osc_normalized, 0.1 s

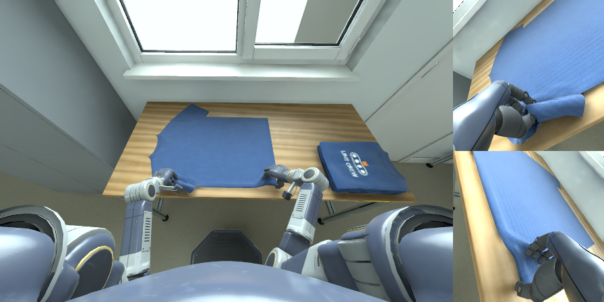R 393 -224 816, 0 0 -100, 76 65 0, 50, tips 15 16 124, 21 79 125, 5 81 125, -13 78 122, -27 81 109. L 370 252 848, 0 0 -100, -100 0 0, 0, tips 20 -47 121, 30 -56 126, 4 -51 124, -12 -48 122, -28 -49 110. Base. Head 0 56. Camera 103 0 1519, 56 0 -83, 0 -100 0

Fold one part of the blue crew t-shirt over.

[-0.007, -0.008, 0.006, 0.000, 0.000, 0.000, 0.03, 0.000, 0.000, 0.000, 0.002, -0.007, 0.000, 0.000, -0.007, 0.000, 0.000, 0.000, 0.000, 0.000, 0.000, 0.000, 0.000, 0.000, 0.000, 0.000, 0.000, 0.000, 1.00, 0.000, 0.000, 0.000, 0.000, 0.000, 0.000, 0.000, 0.000, 0.000, 0.000, 0.000, 0.000, 0.000, 0.000, 0.000, 0.000, 0.000, 0.000, 0.000, 0.000]
